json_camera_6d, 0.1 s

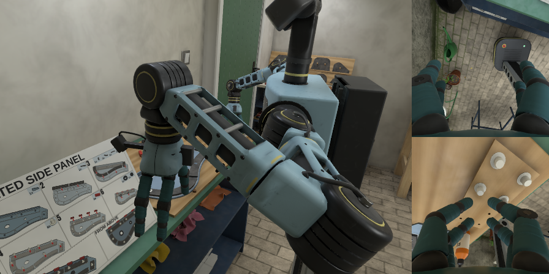R 140 -44 1549, -4 99 13, 100 3 5, 20, tips 18 -18 131, 19 18 131, -19 18 131, -19 -18 131. L -73 124 527, -4 92 38, 22 -36 91, 112, tips 19 66 131, 19 -66 131, -19 -66 131, -19 66 131. Base. Camera 1444, 5 -92 -38
{"right": {"position": [0.140, -0.044, 1.549], "rotation": [-0.044, -0.130, 0.991, 0.998, 0.029, 0.048], "gripper": 0.020, "thumb": [0.018, -0.018, 0.131], "index": [0.019, 0.018, 0.131], "middle": [-0.019, 0.018, 0.131], "ring": [-0.019, -0.018, 0.131]}, "left": {"position": [-0.073, 0.124, 0.527], "rotation": [-0.975, -0.124, 0.186, 0.219, -0.365, 0.905], "gripper": 0.112, "thumb": [0.019, 0.066, 0.131], "index": [0.019, -0.066, 0.131], "middle": [-0.019, -0.066, 0.131], "ring": [-0.019, 0.066, 0.131]}, "base": [0.000, 0.000, 0.000]}

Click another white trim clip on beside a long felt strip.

{"right": {"position": [0.139, -0.024, 1.556], "rotation": [-0.043, -0.135, 0.990, 0.999, 0.026, 0.046], "gripper": 0.019, "thumb": [0.018, -0.016, 0.131], "index": [0.019, 0.016, 0.131], "middle": [-0.019, 0.016, 0.131], "ring": [-0.019, -0.016, 0.131]}, "left": {"position": [-0.073, 0.124, 0.527], "rotation": [-0.975, -0.124, 0.186, 0.219, -0.365, 0.905], "gripper": 0.112, "thumb": [0.019, 0.066, 0.131], "index": [0.019, -0.066, 0.131], "middle": [-0.019, -0.066, 0.131], "ring": [-0.019, 0.066, 0.131]}, "base": [0.000, 0.000, 0.000]}
